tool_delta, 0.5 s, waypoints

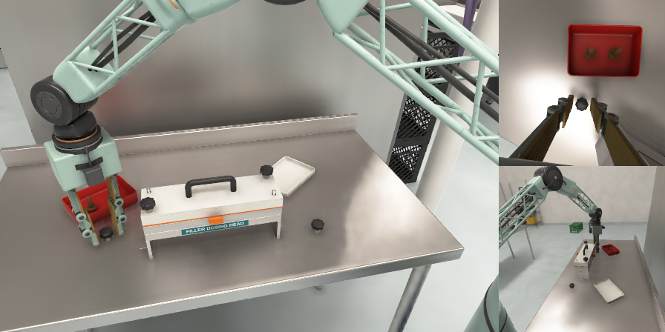R -333 624 632, 0 100 0, 80 0 60, 45. Base. Camera 1505, 1 57 82, 100 -1 0

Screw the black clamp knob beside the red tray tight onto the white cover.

R500500500500500500455 B500500500
